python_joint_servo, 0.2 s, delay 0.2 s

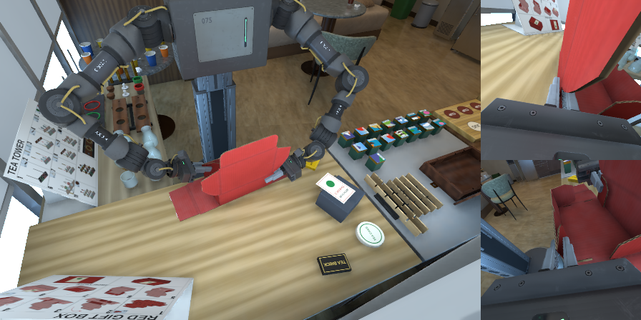R joints 65 54 -115 103 -9 30 -141, 388 -170 51, -9 90 -42, 99 11 1, 10. L joints 60 31 -111 81 12 27 -122, 515 28 50, 10 -96 -24, -99 -10 0, 7. Torso joints 783. Base. Camera 1017 -265 787, -63 23 -74, 34 94 1
right.servo_j([1.126, 0.941, -2.002, 1.789, -0.149, 0.519, -2.464])
right.gripper.move(0.010)
left.servo_j([1.042, 0.548, -1.941, 1.421, 0.215, 0.477, -2.123])
left.gripper.move(0.007)
torso.move(0.783)
base.move(0.000, 0.000, 0.000)

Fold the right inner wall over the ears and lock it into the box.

right.servo_j([1.248, 1.004, -2.066, 1.847, -0.262, 0.441, -2.440])
right.gripper.move(0.044)
left.servo_j([1.042, 0.547, -1.943, 1.421, 0.215, 0.470, -2.130])
left.gripper.move(0.000)
torso.move(0.784)
